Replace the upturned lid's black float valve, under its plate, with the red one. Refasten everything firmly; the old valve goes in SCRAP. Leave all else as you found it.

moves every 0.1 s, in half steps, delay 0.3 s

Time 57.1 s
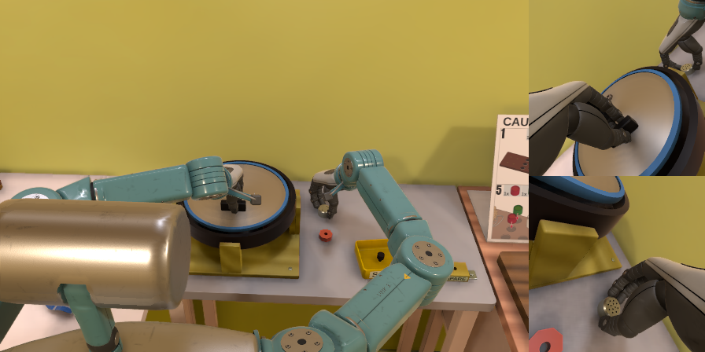C538 R534711484500600500454500589029t515524624i524569625m506567626e564666395 L482683456504599515490516402008t516463625i521440627m504440626e408641398

Rt500508498i499497499m500496498
Rt502521494i498493497m500491495
Rt503530490i498488496m500486494
Rt502523493i498490497m500489496
R500498500 L500502500t500480493i499510497m501511495
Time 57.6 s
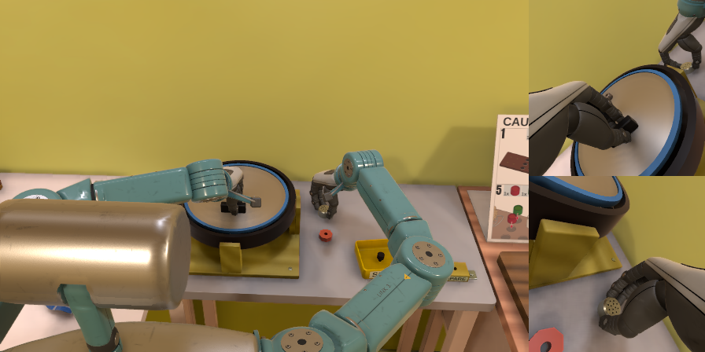C538 R534711484500600500454500589024t515526624i524564625m506564625e564666395 L482684456504599515490516402008t516463625i521440627m504440626e408642398

R500486500m499488495e502488499 L500502500501502502500t500493498i500503499m500504498
R500470500 Lt500501500i500499500m500499500
R500446500500498500500 L500502500500502500500t500501500i500499500m500499500
R500424500500496500500 L500502500500502500500t499502500i500499500m500499500
R500406500500494500500 Lt499502500i500498500m500498500
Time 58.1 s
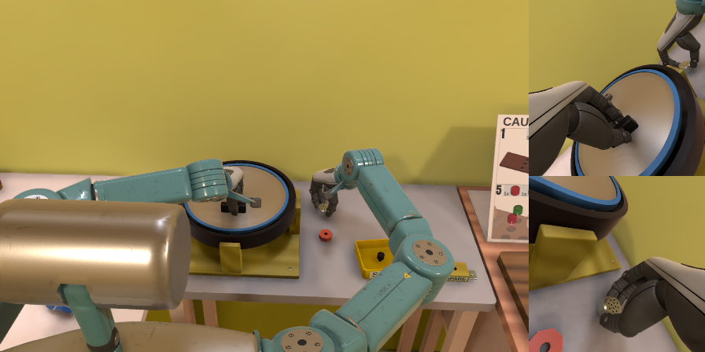C538 R534709484500600500454500589022t515527624i524565625m506564625e564666395 L482684456504599515489516402009t516463626i521438627m504439626e408642398

R497396499500494500500 L500500500t499507499i500496499m500495499
R482398497500492500500 L500500500500498500500t499513499i500492499m500491499
R463408497500492500500e478458518 L500496500t499516498i500494499m500492499
R435436494500490500500e476468518 L500486500500498500500t500513498i500497499m500496499
R409464492500490500500e475482519 L500472500t500505500m501500500
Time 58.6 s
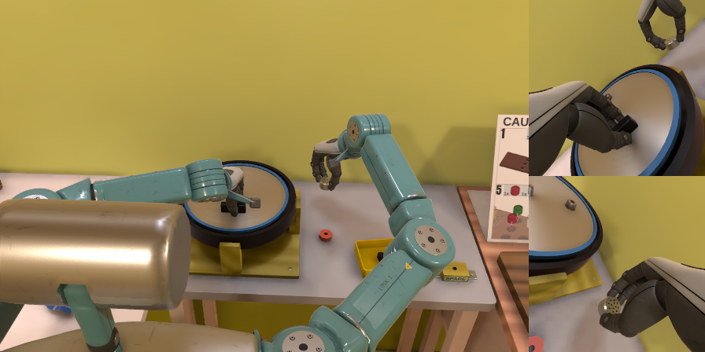C538 R534686484500600500450500587022t515527624i524565625m506564625e563658397 L482684456504599515488516402017t515467625i521435627m504435626e408642398

R397488494500488500500 L502450499t500498501
R394496499500488500500 L498428501t500495501m500501500
R394500503501490502500 L483424499e489458491
R396500509501490502500 L464432499500504500500e467460496
R404500516500490500500 L437456501496512501500e436476504
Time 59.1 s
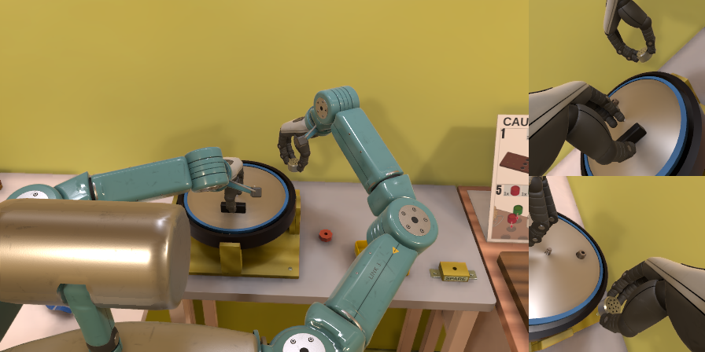C538 R512674483500600500442500581022t515527624i524565625m506564625e556651402 L482676456504599515489515402034t515479624i521430625m504430625e409639397

R417500516500492500500 L417478504492520502500e409484504
R439510512500492500500 L404492502493524504500e396496502
R459522509500494500500 L399498501493524504500e396504498
R479522507501496502500 L398500502493522504500
R494518502 L397500500493522504500
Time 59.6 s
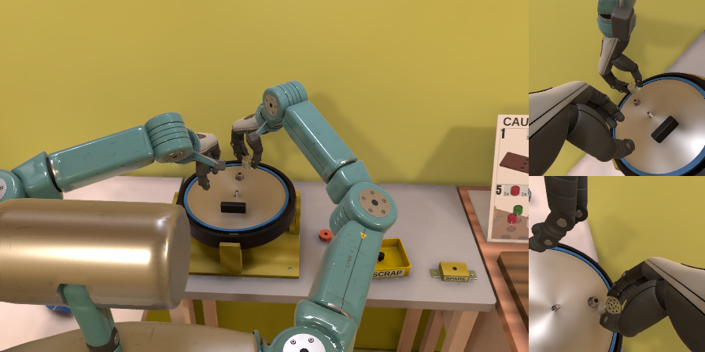C538 R487674485500600500435500576022t515527624i524565625m506564625e541650410 L467663456504599512479512403030t515476624i521430625m504430625e396631397

R500510500 L397500500491522505500
L399500501491520505500
Rt500522494m500489496 L408498502492518502500
L420500501494516502500
L437500500495514504500
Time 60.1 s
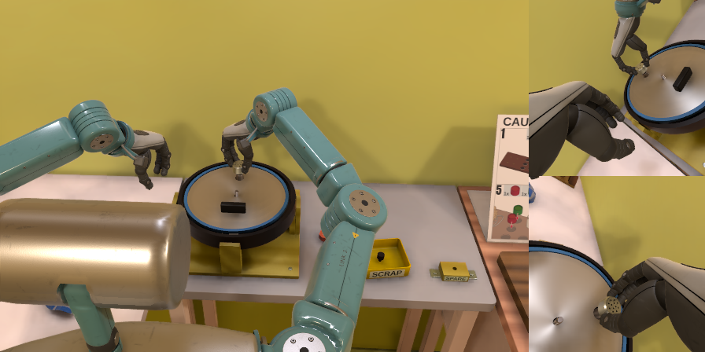C538 R483678487499600500433499574022t515527624i524565625m506564625e537652412 L439663456502600505458505409030t515476624i521430625m504430625e370634394

L452500501497512503500e472502486
L467500502
L479500500498504501500
hold
L498500501
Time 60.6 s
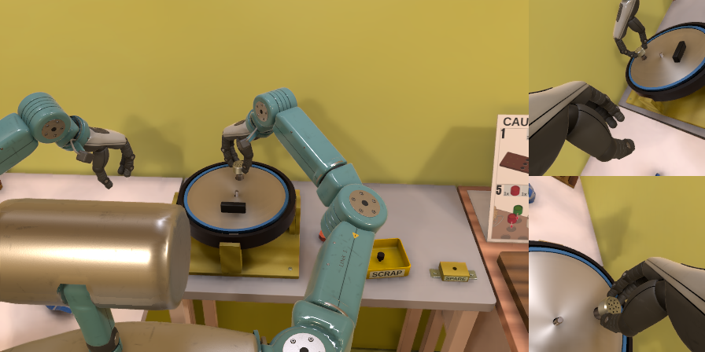C538 R483679487499600500433499574022t514527624i524565625m506564626e537652412 L420663456500600501446501416030t515476624i521430625m504430625e356638389

hold
hold
R499506498499500498500
R499514498
R500520500499500498500
R500522500
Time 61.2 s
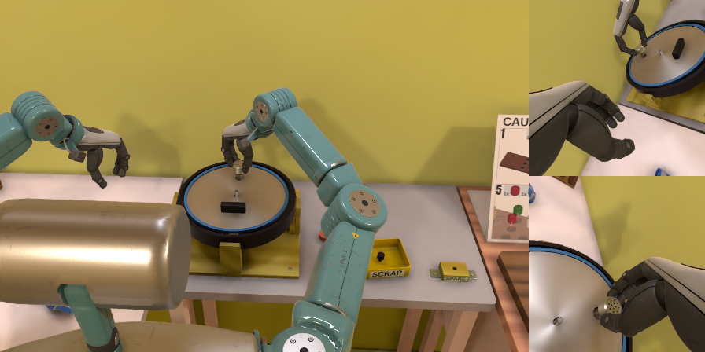C538 R483678487499600500433499574022t514527624i524565625m506564626e537652412 L419663456500600500445500416030t515476624i521430625m504430625e356638389

R500520500
R502516499t502522493
hold
Rt503523492i499488496m500487495
R500504500t503526491i498487496m500486494 L500500500
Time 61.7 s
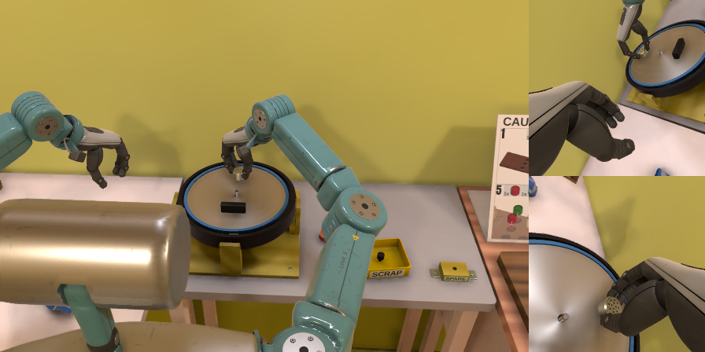C538 R483683486501600500433500574022t514527624i524565625m506564626e538654412 L419663456500600500445500416030t515476624i521430625m504430625e356638389

Rt503529489i498485495m500484493
Rt502524492i498489496m499488495
R500502500t501508498i499496499m499496499
R500500500t500499500i500501500m500501500
R500500500499502498500t500499500i500501500
Rt500498500i500502500m500502500
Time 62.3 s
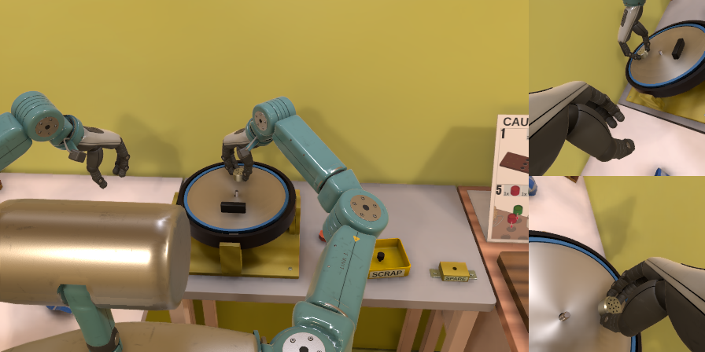C538 R483684486500600500433500574022t515527624i524564625m507564626e538655412 L419663456500600500445500416030t515476624i521430625m504430625e356638389

Rt500498500i500502500m500502500
Rt500495500i500506500m500507500
R500498500500498500500i500506500m500508500
R500494500t500498500m500505499
R500484500
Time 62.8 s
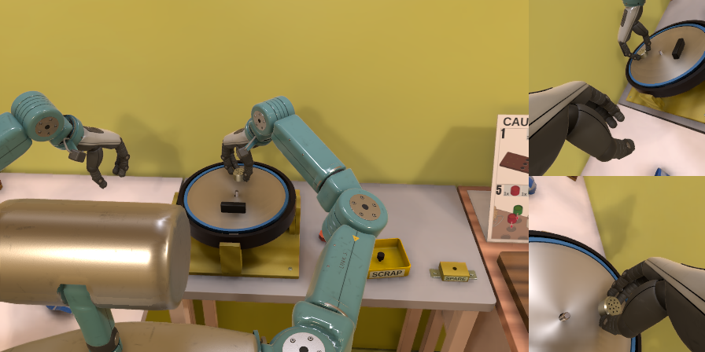C538 R483684486501600500434501575028t515524624i524567625m506567626e538654412 L419663456500600500445500416030t515476624i521430625m504430625e356638389

R501474497
R513474483
R526482470501500502500
R524498476i499500500
R513514487e522502491
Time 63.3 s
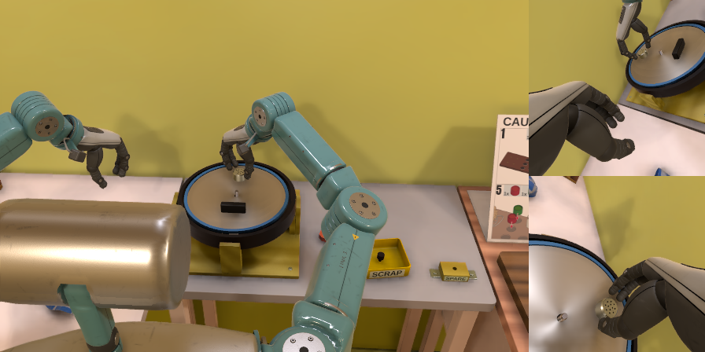C538 R483681486501600500433501574037t515521624i524573625m506573625e537653412 L419663456500600500445500416030t515476624i521430625m504430625e356638389

R503520495
R500520500
R502526499
R502532499m501500501
R502538499i501500501
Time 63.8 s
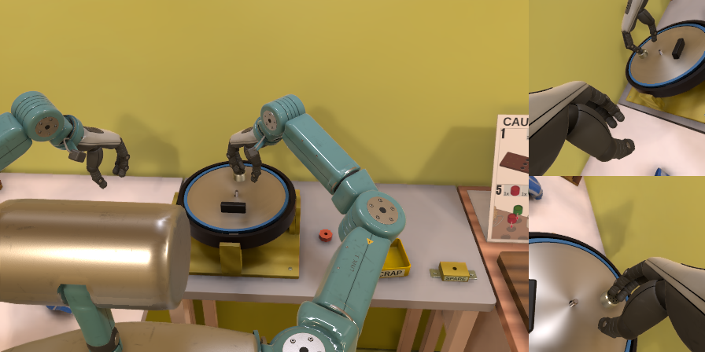C538 R487680481500600501433499574037t515521624i523573625m506573625e545653409 L419663456500600500445500416030t515476624i521430625m504430625e356638389

R502542499
Rm501501502
hold
R501530497i501502501
R502516499m500502502
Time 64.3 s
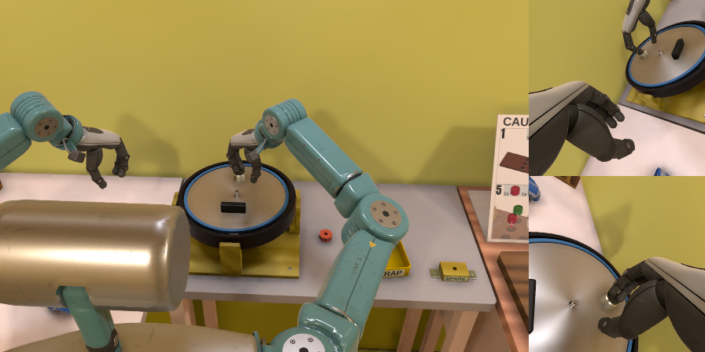C538 R487681482498600504433496575036t515521624i524572625m506572624e546655408 L419662455500600500445500416030t515476624i521430625m504430625e356638389

R497502503i501502501m500502502
R490490509
R480498521i500503501m500503501
R473510526i499500500m500501500
R483524518m500500499
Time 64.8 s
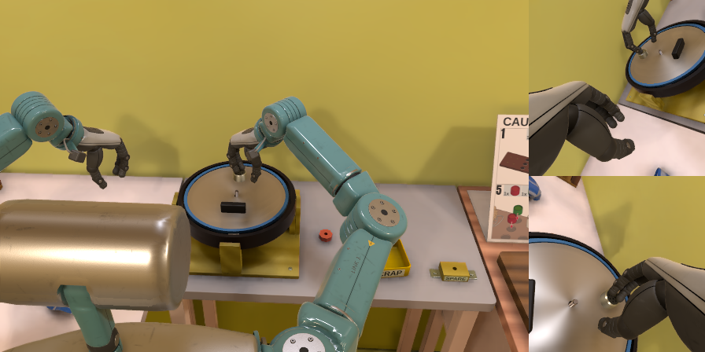C538 R487680482499600501433498574036t515521624i524572625m507571625e545654409 L419663456500600500445500416030t515476624i521430625m504430625e356638389

R494526506i500499499m500499499
R500516500
hold
R500500500
hold
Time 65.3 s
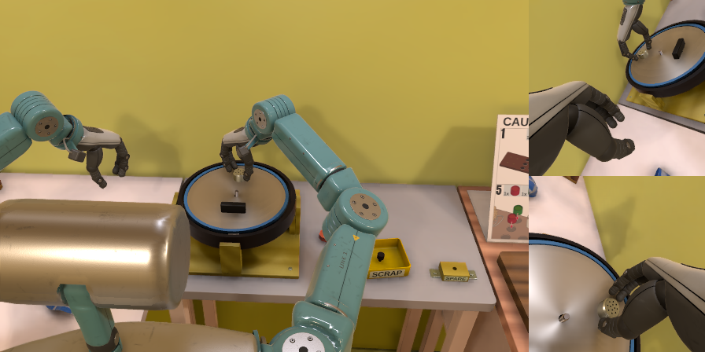C538 R483683486500600500433500574037t515521624i524573626m507573626e538654412 L419663456500600500445500416030t515476624i521430625m504430625e356638389

Rt501503500i500498500m500497500
R501500502t501505500i500495500m500495500
R501500504m500495500
R499500503500502500500t500504500i500495500m500495500
Rt500499500i500495500m500494500
Ri500495500m500495500
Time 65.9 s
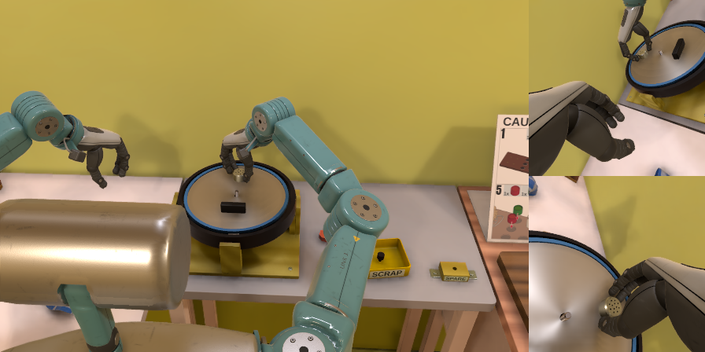C538 R483684486500600500433500574033t515523624i524571625m507571625e538655412 L419663456500600500445500416030t515476624i521430625m504430625e356638389

Ri500495500m500499500
R502500499498498501500t500506499i499499500m500498499
R502498499t501516496i499496498m499494497
R500496500500498500500t501519495i499493497m499491496
Rt501516496
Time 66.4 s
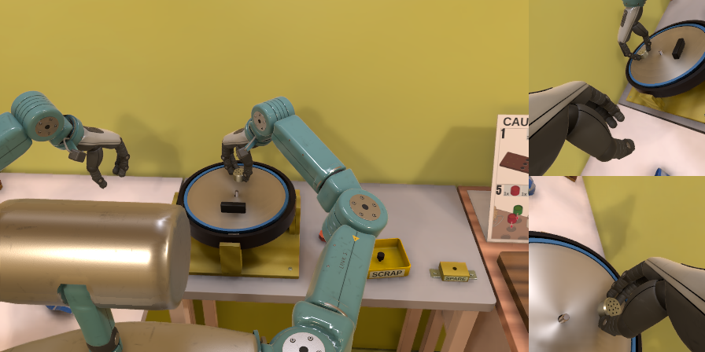C538 R483684487500600500434500575027t515523625i524564626m507565626e538654412 L419663456500600500445500416030t515476624i521430625m504430625e356638389

Rt502518495i498491497m500491496
Rt502520494i498491497m500490496
Rt502523493i498490497m500489496
hold
R500496500t501517496i499492498m500492497
R500498500t500506499i500497499m500497499
R500500500t500499500i500501500m500501500
R500502500t500499500m500501500
Rt500498500i499502500m500502500
R500500500t500498500i500502500m500502500
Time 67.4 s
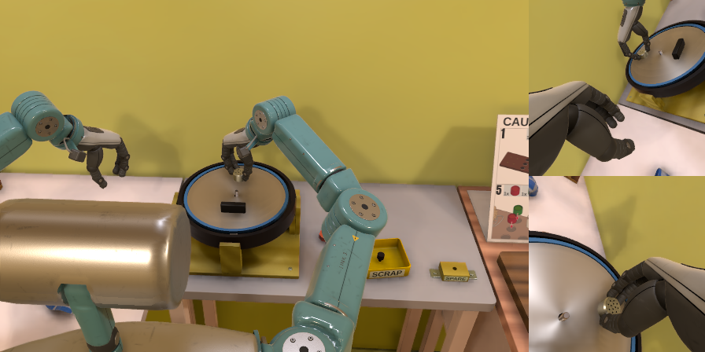C538 R483684487500600500433500574025t515525624i524565625m506565626e538654412 L419663456500600500445500416030t515476624i521430625m504430625e356638389

R500496500t500495500i500507500m500508500
R502486499t500491500i500511500m500512500
R506474498t500493500
R523460488500502500500t500496500
R545456477500504500500i500502500
R572470464500508500500e566488470
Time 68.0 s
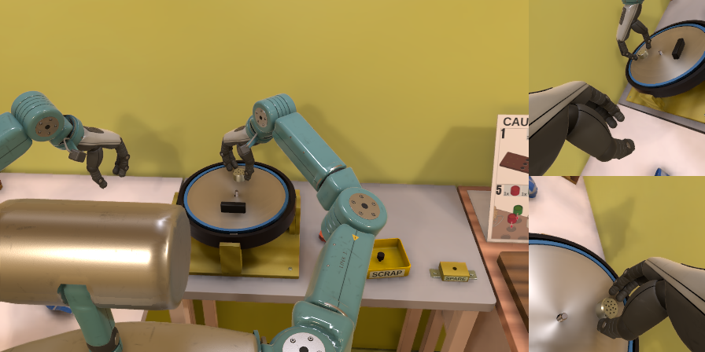C538 R483682487500600500433500574042t515517624i524575625m507575626e537654412 L419663456500600500445500416030t515476624i521430625m504430625e356638389

R589488456500510500500e583498456
R596498452498510501500e583508450
R596502452498508501500e576510448
R596500454500508500500e573506440
R596502454500510500500
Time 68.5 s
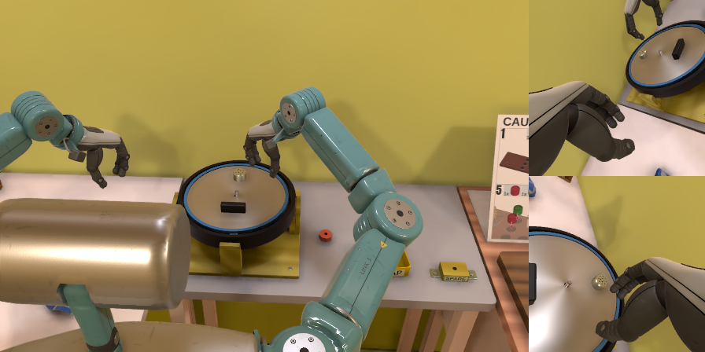C538 R500674478500600500438500578048t515515624i524578625m507578626e551651406 L419663456500600500445500416030t515476624i521430625m504430625e356638389

R593514455498510501500
R585534458498512501500
R563562469499512498500
R538582481499510498500
R517588493498508501500
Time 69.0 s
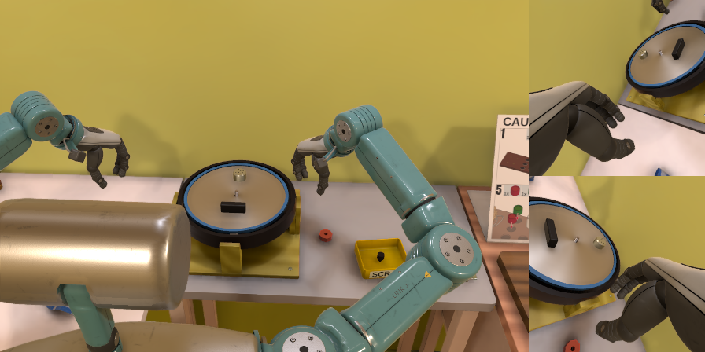C538 R528678464500600500446500584048t515515624i524578625m507578626e573655385 L419663456500600500445500416030t515476624i521430625m504430625e356638389

R506584498498506501500
R500570500500506500500
R500554500
R500534500500502500500
R500520500500502500500
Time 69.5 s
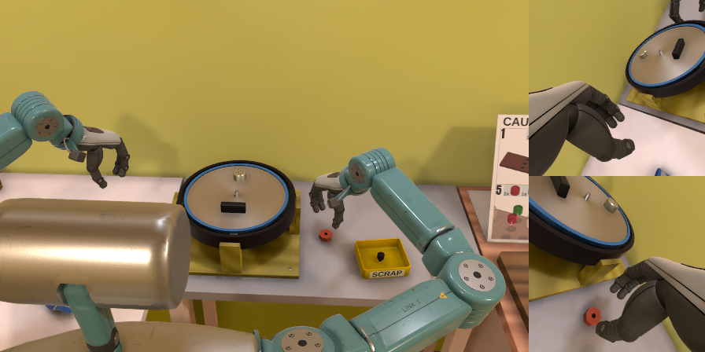C538 R533699462500600500453500588048t515515624i524578625m507578626e578660378 L419663456500600500445500416030t515476624i521430625m504430625e356638389

R500510500
hold
hold
hold
R498506501500502500500t500506500i500495500m500494500
